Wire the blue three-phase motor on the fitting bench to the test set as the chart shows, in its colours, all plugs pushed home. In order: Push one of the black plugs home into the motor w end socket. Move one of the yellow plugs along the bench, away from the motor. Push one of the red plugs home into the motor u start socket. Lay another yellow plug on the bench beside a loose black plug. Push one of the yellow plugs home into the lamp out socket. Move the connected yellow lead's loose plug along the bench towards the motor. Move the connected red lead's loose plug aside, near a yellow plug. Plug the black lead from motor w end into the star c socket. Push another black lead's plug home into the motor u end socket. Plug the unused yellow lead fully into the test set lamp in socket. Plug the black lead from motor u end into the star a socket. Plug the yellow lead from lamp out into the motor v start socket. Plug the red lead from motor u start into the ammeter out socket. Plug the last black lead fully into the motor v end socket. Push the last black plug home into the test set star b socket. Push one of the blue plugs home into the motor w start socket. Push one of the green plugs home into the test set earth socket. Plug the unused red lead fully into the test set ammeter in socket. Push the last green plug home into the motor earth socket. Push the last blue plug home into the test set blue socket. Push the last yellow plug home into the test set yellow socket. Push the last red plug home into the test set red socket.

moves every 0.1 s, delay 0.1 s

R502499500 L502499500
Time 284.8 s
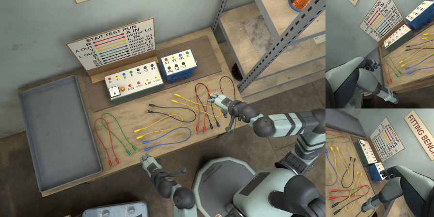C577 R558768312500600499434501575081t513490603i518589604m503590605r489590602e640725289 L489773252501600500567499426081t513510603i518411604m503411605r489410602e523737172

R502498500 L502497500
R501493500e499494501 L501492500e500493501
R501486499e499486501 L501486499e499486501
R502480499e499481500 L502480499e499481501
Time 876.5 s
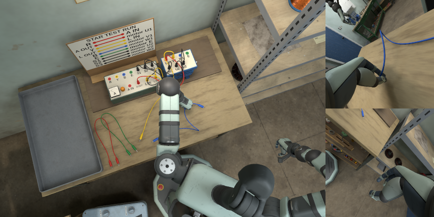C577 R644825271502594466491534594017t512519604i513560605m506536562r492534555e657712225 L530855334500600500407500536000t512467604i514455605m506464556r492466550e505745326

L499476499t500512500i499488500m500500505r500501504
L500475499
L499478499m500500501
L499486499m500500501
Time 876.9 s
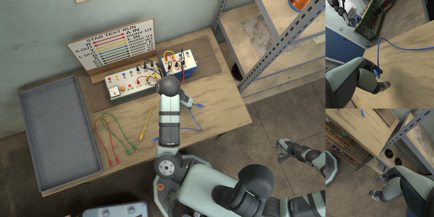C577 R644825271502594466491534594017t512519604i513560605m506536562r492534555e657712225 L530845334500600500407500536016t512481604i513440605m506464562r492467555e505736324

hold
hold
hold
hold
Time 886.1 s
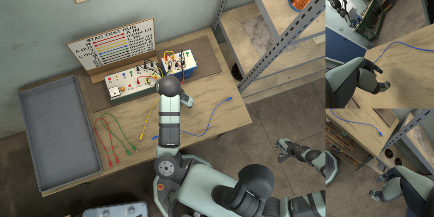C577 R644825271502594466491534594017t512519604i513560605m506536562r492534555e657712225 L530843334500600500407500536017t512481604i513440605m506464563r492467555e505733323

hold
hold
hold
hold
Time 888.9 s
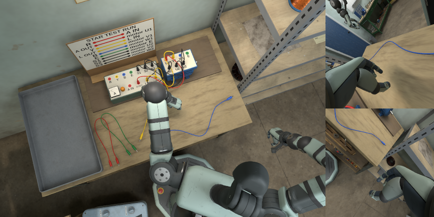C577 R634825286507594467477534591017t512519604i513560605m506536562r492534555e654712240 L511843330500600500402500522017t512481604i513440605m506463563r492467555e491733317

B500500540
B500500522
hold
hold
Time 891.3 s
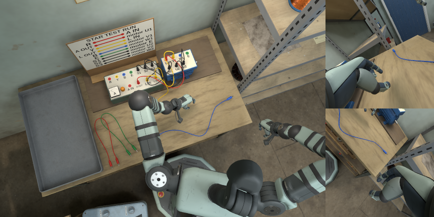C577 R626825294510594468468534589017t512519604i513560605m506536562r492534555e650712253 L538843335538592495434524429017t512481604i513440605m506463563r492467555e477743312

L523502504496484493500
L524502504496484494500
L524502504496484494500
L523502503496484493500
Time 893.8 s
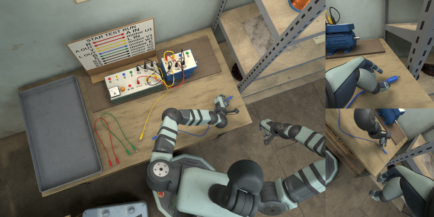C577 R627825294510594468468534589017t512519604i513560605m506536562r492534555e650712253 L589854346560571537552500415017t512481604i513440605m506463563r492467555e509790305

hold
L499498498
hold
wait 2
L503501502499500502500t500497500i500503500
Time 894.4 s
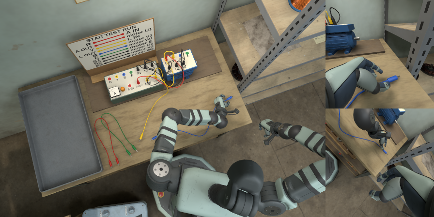C577 R627825294510594468468534589017t512519604i513560605m506536562r492534555e650712253 L589854346560571537552500415017t512481604i513440605m506463563r492467555e508790306

L508503504498500503500t500496499i500505499m500500499
L510506504497499504500t500499500i500501500
L507508504498499504500t500499500i500502500
L504509502t501495499i501506499m500500499r500499499
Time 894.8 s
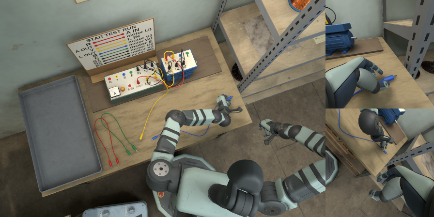C577 R627825294510594468468534589017t512519604i513560605m506536562r492534555e650712253 L592856348556575535553500415013t512479604i513443605m506463562r492467555e513792304

L502507500t500501500i499500500m500500501r500499500
L500503500t500496500i500504499m499500500
Lt500502501i500497501m500500501r500500501
hold
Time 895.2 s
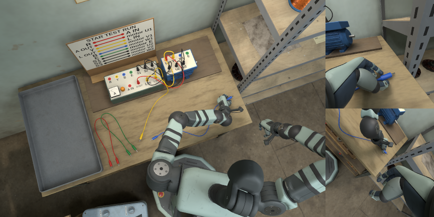C577 R627825294510594468468534589017t512519604i513560605m506536562r492534555e650712253 L593859348556575535553500415009t513476604i513446605m505464562r492466555e516793302

Li500497501
L498500499
hold
L499501499
L499501499
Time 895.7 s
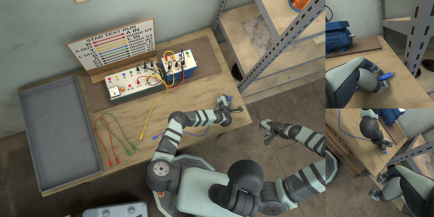C577 R627825294510594468468534589017t512519604i513560605m506536562r492534555e650712253 L593859348556575535553500415012t513478604i513443606m506464562r492466556e516793302

hold
Lt499501500i499500499
hold
Lt499498500i499503499
L499501499t499496500i500504500
hold
Lt499495500i500504500
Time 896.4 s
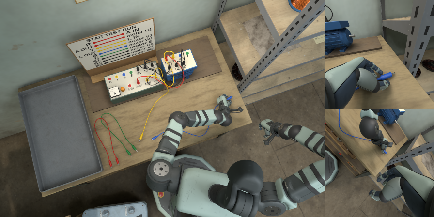C577 R627825294510594468468534589017t512519604i513560605m506536562r492534555e650712253 L593860348556575535553500415011t513477604i512444605m506464562r492466556e516793302

Lt499496500i500504500
L499502499t499496500i500505500
Lt499495500i501505500
Lt499495500i501505500
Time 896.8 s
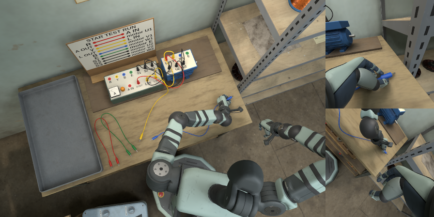C577 R627825294510594468468534589017t512519604i513560605m506536562r492534555e650712253 L593860348556575535553501415005t514473605i513448605m506464562r492466556e516793302

L500502499499500500500t499499500i500504500
Lt499493497i501509497m500500499r500500499
Lt500485494i502515494m500500497r500500497
L499500499t502479491i504519491
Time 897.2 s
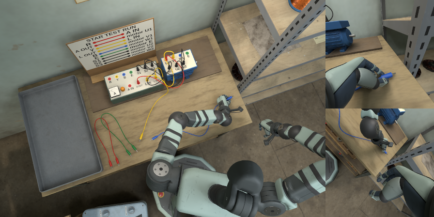C577 R627825294510594468468534589017t512519604i513560605m506536562r492534555e650712253 L593859348556575535553500415003t514472605i513450606m506464562r492466556e516793302

L499491499500501501500m500500497
L499479499501503503500m500500497r500500498
L498464500504507506500t500486495i502513495r500500498
L496456501506511509500t500491497i502509497m500500497r500500498
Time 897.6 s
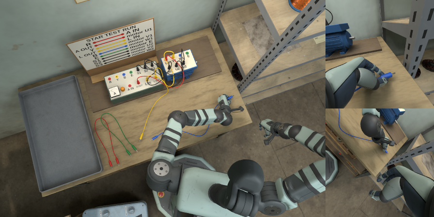C577 R627825294510594468468534589017t512519604i513560605m506536562r492534555e650712253 L593856348555576534551501414000t514470604i513451605m506463559r492466552e515792303

L493453503506513510500t500490497i502510497r500500498e481482513
L490453505506513511500t501491497i502509497m500500497r500500498
L486455507506513511500t501488496i501511496r500500498
L484457508506513511500t501486495i501513495m500500498r500499498
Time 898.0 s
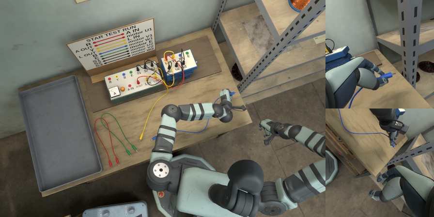C577 R627825294510594468468534589017t512519604i513560605m506536562r492534555e650712253 L591836350549581532534516407001t513471604i514450605m506463555r492466550e507784309

L481459510506513510500t501490497i501509497m500499498
L478461512506513510500r500499499
L475462513506513511500r500499499
L473464514506513511500
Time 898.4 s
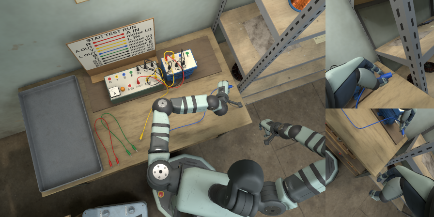C577 R627825294510594468468534589017t512519604i513560605m506536562r492534555e650712253 L582818355541586530511529405002t513471604i513450605m506462553r492465548e497773313

L472466515506513511500e469471501
L471467515506513511500
L470469516506513510500
L469470517506513510500
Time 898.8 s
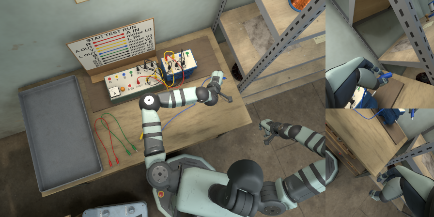C577 R627825294510594468468534589017t512519604i513560605m506536562r492534555e650712253 L570804361532589531486537408002t513471604i513450605m506462553r492464547e483759314

L468472519505512511500e472482492
L468474519505511512500
L467475520505510514500
L467476520505508515500
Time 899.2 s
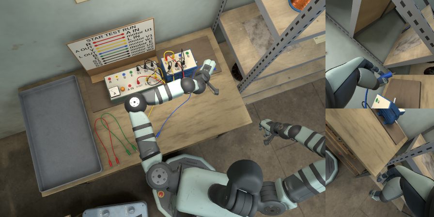C577 R627825294510594468468534589017t512519604i513560605m506536562r492534555e650712253 L556792370523591533463540416002t513471604i513450605m506462553r492464547e470750310

L466479520505506516500
L466482521505505516500
L465484523505506517500e496490496
L465488523504506517500e499493498
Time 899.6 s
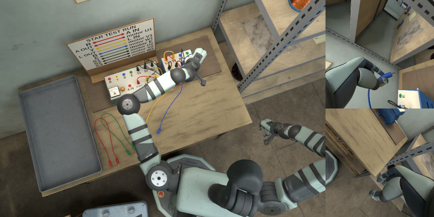C577 R627825294510594468468534589017t512519604i513560605m506536562r492534555e650712253 L541783380505592539446535424002t513471604i513450605m506462553r492464547e465742307

L465495525504506516500t502488496i502511496
L467504525505506516500t501489497i501510497
L473516524505506516500t502487496i502512496
L481529520505506516500t501485495i502513495
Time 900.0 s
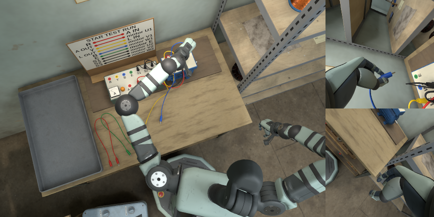C577 R626825294510594468468534589017t512519604i513560605m506536562r492534555e650712253 L525781391486588545431524431002t514471604i513450605m506462553r492464547e464740306

L491540513505506517500t501484494i503516494
L499543507505506516500t501482493i503518493e512519509
L503542502505505515500t501484494i503516494
L504537500504505513500t501490497i502510497
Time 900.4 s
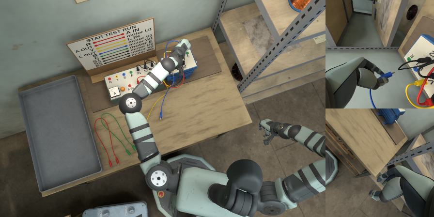C577 R626825294510594468468534589017t512519604i513560605m506536562r492534555e650712253 L520796398470579553421510440001t514470604i513450605m506462553r492464547e468745309

L503529499503504509500t500491497i501509497
L502521498502502506500i501509497
L500510498t499490497i501510497
hold
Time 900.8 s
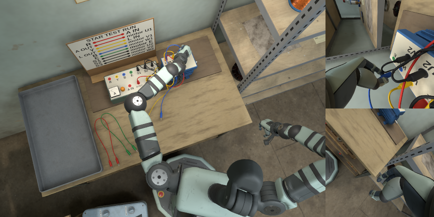C577 R627825294510594468468534589017t512519604i513560605m506536562r492534555e650712253 L521810399461571558417500444002t514470605i513450606m506462553r492464547e472750311

L499500499
hold
hold
L500499498
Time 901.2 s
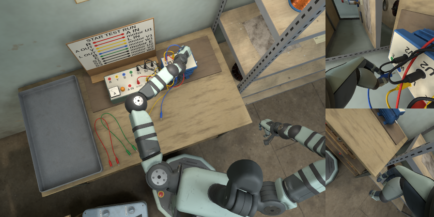C577 R626825294510594468468534589017t512519604i513560605m506536562r492534555e650712253 L521810399461571558417500445002t513470605i513450606m506462553r492464547e472750311

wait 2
L502503499
L504506500
L503508500
L502507500
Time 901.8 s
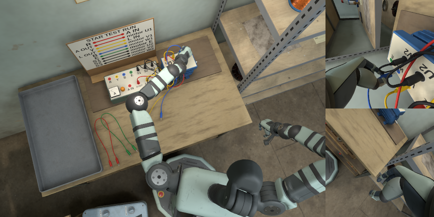C577 R626825294510594468468534589017t512519604i513560605m506536562r492534555e650712253 L522812399461571558417500445002t513470605i513450606m506462553r492464547e473751312

L501505499
L500503499
L499503499
hold
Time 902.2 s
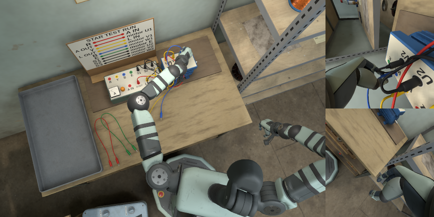C577 R627825294510594468468534589017t512519604i513560605m506536562r492534555e650712253 L523814400461571558417500445002t513470605i513450606m506462553r492464547e474752312

L499501499
hold
hold
Lt501488496i502513496
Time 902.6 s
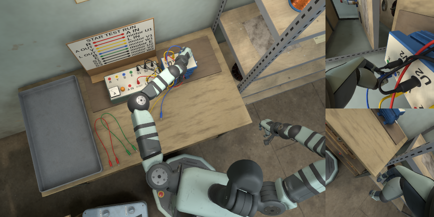C577 R627825294510594468468534589017t512519604i513560605m506536562r492534555e650712253 L522815400461571559417500445002t513470605i513450606m506462553r492464547e474752312

Lt501486495i502515494
Lt501484494i503517493
Lt502482493i504518492
Lt501488496i502512496
Lt501486495i500514495
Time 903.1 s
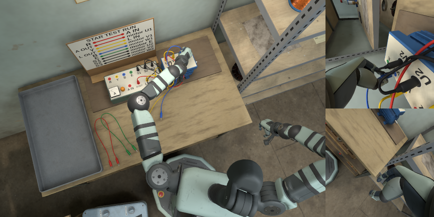C577 R627825294510594468468534589017t512519604i513560605m506536562r492534555e650712253 L522815400461571559417500445001t513470605i516451606m506462553r492464547e474752312

Lt502484494i496515494
L499500498t502486495i500514494
L499501499t502491497i501508497
hold
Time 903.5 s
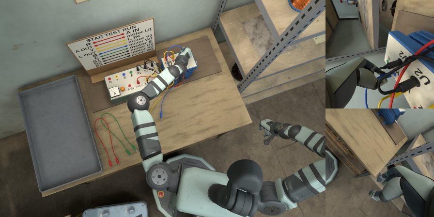C577 R627825294510594468468534589017t512519604i513560605m506536562r492534555e650712253 L522815399461571558417500445000t511469604i514452605m506462553r492464547e474753312

L499502500
Lt502490497i501511496
L500502499t503487496i502513495
L501501498t503485495i502515494
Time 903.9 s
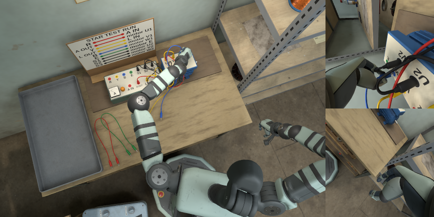C577 R627825294510594468468534589017t512519604i513560605m506536562r492534555e650712253 L522816400461571559417500445000t511469604i514452605m506462553r492464547e474753312

L500501496t504483494i503516494
L499501496t505482493i503518492
L497501497t505481492i503519491
L496502498t505481492
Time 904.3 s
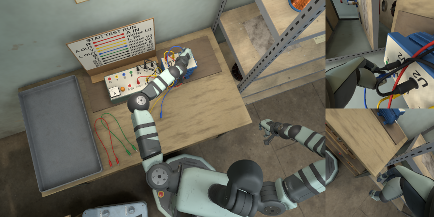C577 R627825294510594468468534589017t512519604i513560605m506536562r492534555e650712253 L523816399461571559417500445000t510467604i516452606m506462553r492464547e474753312

L496502500
L496502501
L498502501
L500501501
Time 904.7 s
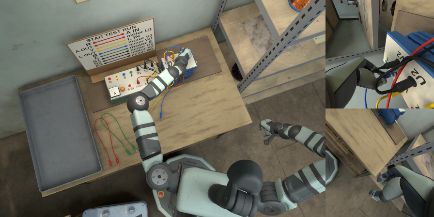C577 R627825294510594468468534589017t512519604i513560605m506536562r492534555e650712253 L522816399462571559417501445000t510468604i513453605m506462553r492464547e473753312

L501501500
hold
hold
hold
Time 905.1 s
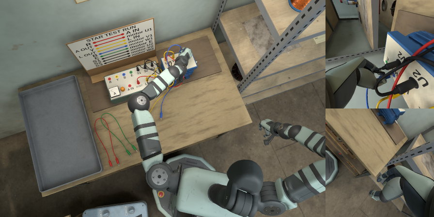C577 R627825294510594468468534589017t512519604i513560605m506536562r492534555e650712253 L522816400461571559417500445000t509468604i514453605m506462553r492464547e474753312

Lt505482493i503517493
L498500499t504491496i501509496m500500502r500501502
Lt504502500i500498500m499501506r500502505
L498500499t503508500i499492500m499501508r500501505
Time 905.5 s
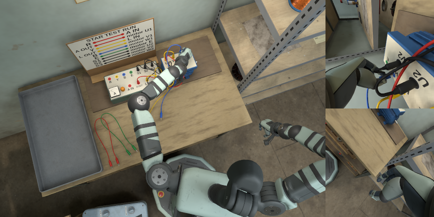C577 R627825294510594468468534589017t512519604i513560605m506536562r492534555e650712253 L523816399461571559417500445000t510468604i514453605m506462553r492464548e474753312

Lt502508501i499491501r500501505
Li499492501m500500504r500500504
Li499494500
Lt500501500i499496500
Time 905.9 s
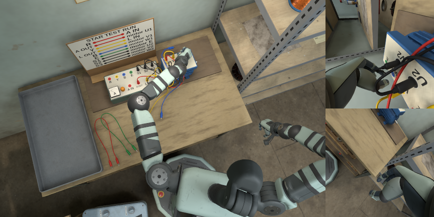C577 R626825294510594468468534589017t512519604i513560605m506536562r492534555e650712253 L522817399461571558417500445009t513476605i513446605m505463561r492466554e474753312

L500497500m500500501
L499494502e502503502
L499491503
L499490502i500502500
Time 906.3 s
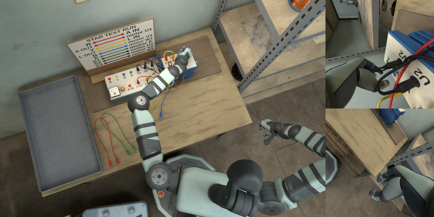C577 R627825294510594468468534589017t512519604i513560605m506536562r492534555e650712253 L522815400461571558417500445011t513476605i512442605m505463562r492466555e474753312

L500491501
L500494500i500503500
hold
Li500501500
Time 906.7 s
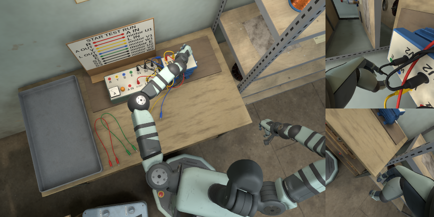C577 R627825294510594468468534589017t512519604i513560605m506536562r492534555e650712253 L522812401461571558417500445010t513477605i512444605m505463562r492466555e474752312

hold
hold
L499488498t500501500i500499500
L499476498
L499470497501495495500
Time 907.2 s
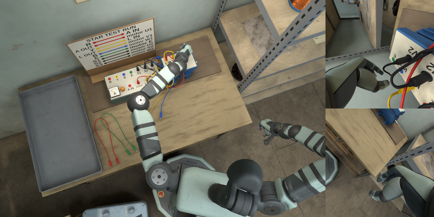C577 R627825294510594468468534589017t512519604i513560605m506536562r492534555e650712253 L522809401461571559417500445011t513477605i513445605m505463563r492466555e474751312

L498470495501489490500
L496471492501487488500
L494474487502486488500e489497495
L491481481502486488500
